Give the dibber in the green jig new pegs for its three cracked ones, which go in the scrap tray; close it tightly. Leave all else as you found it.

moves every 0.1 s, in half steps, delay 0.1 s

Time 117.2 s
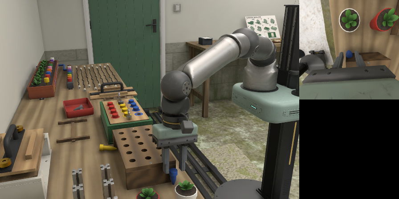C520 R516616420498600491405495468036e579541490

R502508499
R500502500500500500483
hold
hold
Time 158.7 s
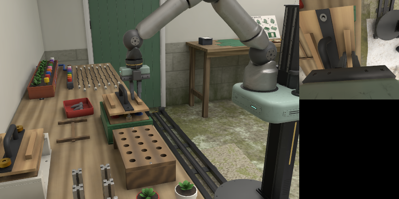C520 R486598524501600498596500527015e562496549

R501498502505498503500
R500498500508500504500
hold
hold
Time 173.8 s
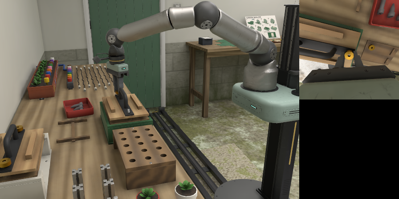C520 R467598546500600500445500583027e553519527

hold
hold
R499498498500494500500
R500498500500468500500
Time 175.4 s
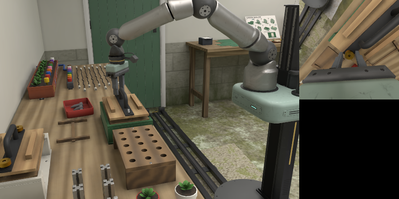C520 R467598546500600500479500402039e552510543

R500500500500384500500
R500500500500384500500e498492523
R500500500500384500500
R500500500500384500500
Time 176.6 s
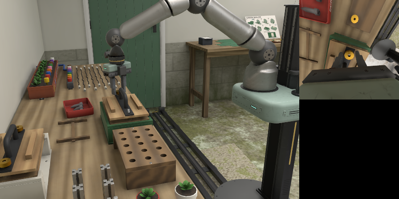C520 R467598546500600500562500579039e550507562

R500500500500424500500
R500500500500458500500
R500500500500486500484
hold
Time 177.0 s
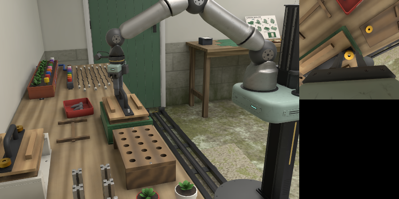C520 R467598546500600500519500598039e549507564

hold
hold
R500500500500506500500
R500500500500532500495
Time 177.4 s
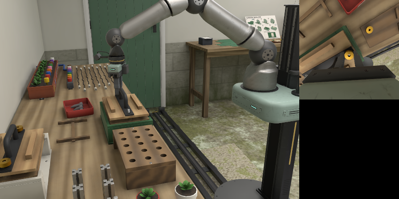C520 R467598546500600500519500598027e549507564

R500500500500564500500
R500500500500590500500
R500500500500608500500
R500500500500614500500e505500465
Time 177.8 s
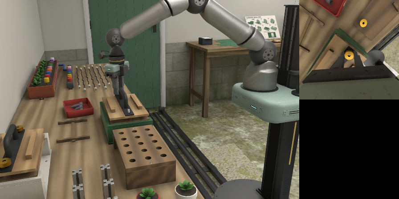C520 R467598546500600500559500581027e550507561

R500500500500616500500
R500500500500616500500
R500500500500616500500
R500500500500618500500
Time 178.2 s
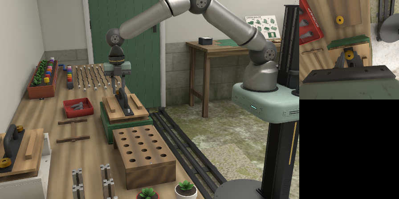C520 R467598546500600500600500494027e551507553

R500500500500618500500
R500500500501616502500
R498500501500616500500e505508465
R498500501500616500500
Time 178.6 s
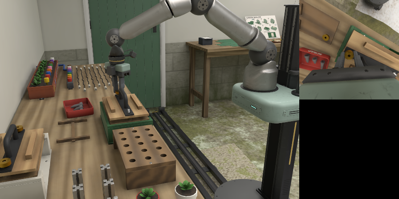C520 R467598546500600500566500425027e552508549

R498502501502616499500
R500502500500618500500
R500502500501618502500
R501500502502616499500
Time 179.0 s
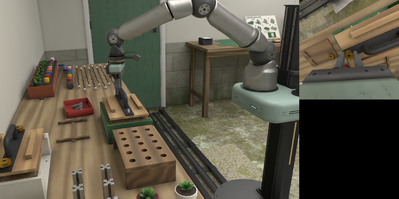C520 R467598546500600500472500404027e552511540

R501500502500616500500
R501500502500616500500
R500500500502618499500e500522469
R498500501502616499500
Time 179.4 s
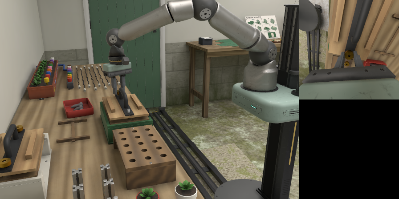C520 R467598546500600500412500452027e553513536

R498500501500616500500
R500500500500616500500
R500500500500614500500
R500500500500600500500e501520476
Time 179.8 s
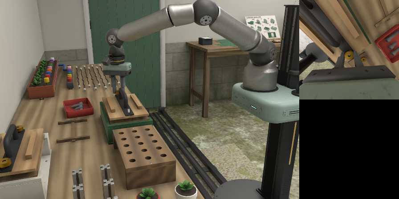C520 R467599546500600499412500548027e553518530

R500500500502578499500
R500500500502542499500
R500500500500514500500
hold
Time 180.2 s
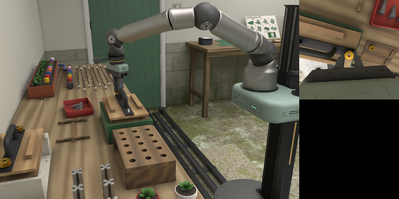C520 R467599546500600500444500583027e553520527

hold
R500500500500500500512
hold
hold
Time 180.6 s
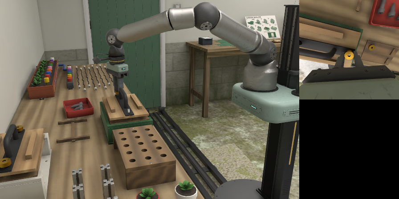C520 R467599546500600500445500583039e553520527

hold
R500500500500482500500
R500500500500452500500
R500500500500424500500
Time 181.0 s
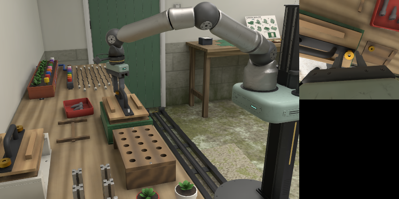C520 R467599546500600500436500577039e553520527

R500500500500400500500
R500500500500388500500
R500500503500384500500e499484521
R500500500500382500500
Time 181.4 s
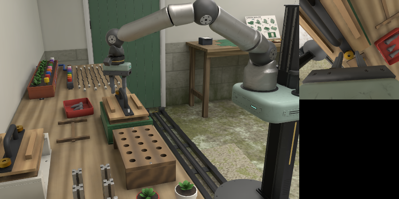C520 R467599546500600500400500499039e553515533

R500500500500382500500
R500500500500384500500
R500500500500384500500
R500500500500384500500e498490523
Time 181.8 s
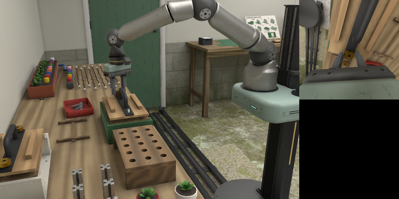C520 R467599546500600500430500429039e552512537

R500500500499384498500
R500500500500384500500
R500498500500382500500
R502500499500382500500
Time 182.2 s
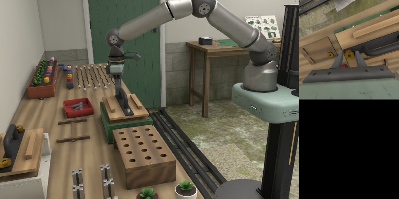C520 R467599546500600500524500403039e552509545

R500500500500384500500
R500500500500384500500
R500500500500384500500e493496523
R500500500500384500500
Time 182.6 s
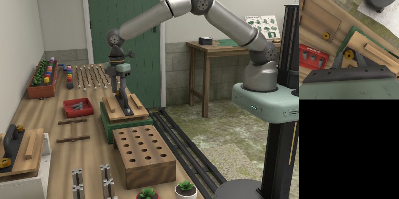C520 R467599546500600500590500457039e551508551

R500500500500384500500
R500500500500384500500
R500500500500382500500
R500500500500382500500
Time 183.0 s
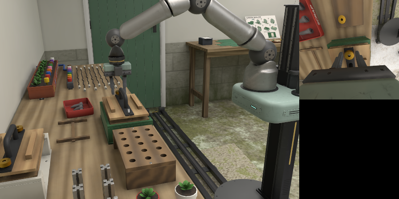C520 R467599546500600500590500544039e550507558

R500500500500384500500
R500500500500394500500e496500521
R500500500500412500500
R500500500500440500500
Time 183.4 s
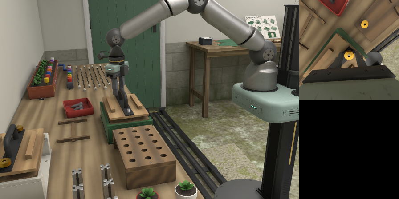C520 R467599546500600500538500593039e549507562

R500500500500474500500
R500500500499494498484
R500500500
hold
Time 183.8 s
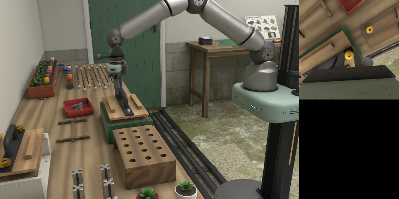C520 R467599546500600500519500598027e549507564

hold
R500500500500518500495
R500500500500548500500
R500500500500576500500
R500500500501600502500
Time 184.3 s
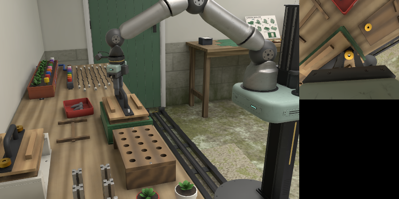C520 R467599546500600500543500590027e549507562

R500500500501614502500
R500500500500616500500
R500500500500616500500e505502465
R500500500500616500500
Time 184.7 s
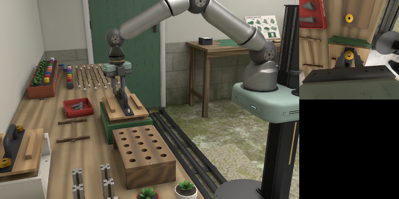C520 R467599546500600500596500527027e551507555

R500500500500616500500
R500500500500616500500
R500500500502618499500
R501500502502618499500
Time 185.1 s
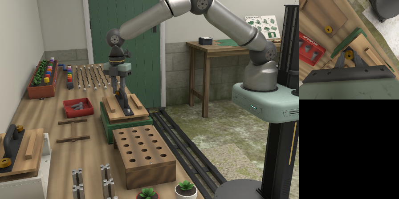C520 R467599546500600500581500442027e551508549

R500500500500616500500
R500500500500616500500e503512466
R500500500500616500500
R500500500500616500500
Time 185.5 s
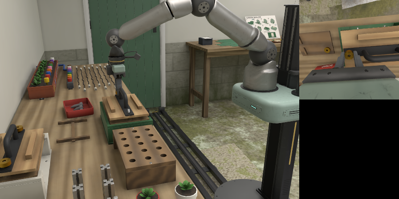C520 R467599546500600500505500400027e552510542

R498500501502618499500
R498500501502618499500
R501500502500616500500
R501500502501616502500e503514469
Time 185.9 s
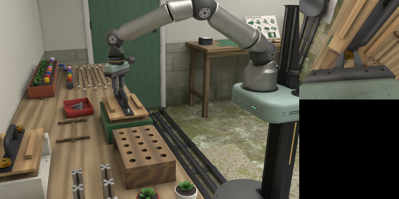C520 R467599546500600500425500434027e552513537

R500500500502616499500
R500500500500616500500
R500500500500616500500
R500500500502616499500
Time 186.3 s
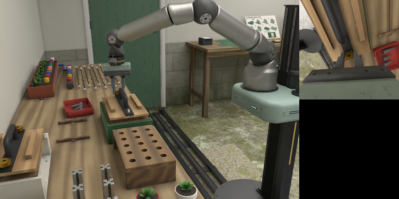C520 R467599546500600499401500517027e553516531

R500500500502608499500e501522473
R500500500500590500500
R500500500500560500500
R500500500500526500500
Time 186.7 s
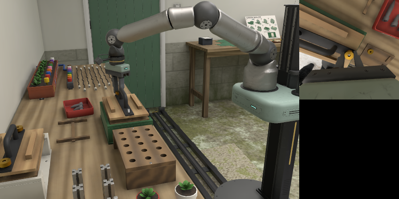C520 R467599546500600499439501579027e553520527

hold
hold
R500500500500500500512
hold
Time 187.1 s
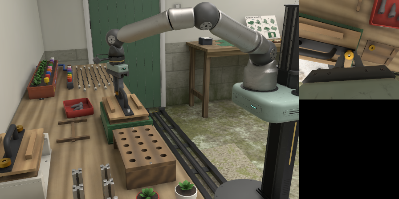C520 R467599546500600499444501583027e553520527

hold
hold
R500500500500494500500
R500500500500468500500
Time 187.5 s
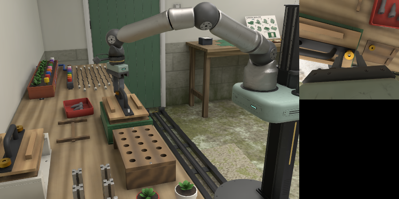C520 R467599546500600499444501583039e553520527

R500500500500438500500
R500500500500412500500
R500500500500392500500
R500500500500384500500e500486518
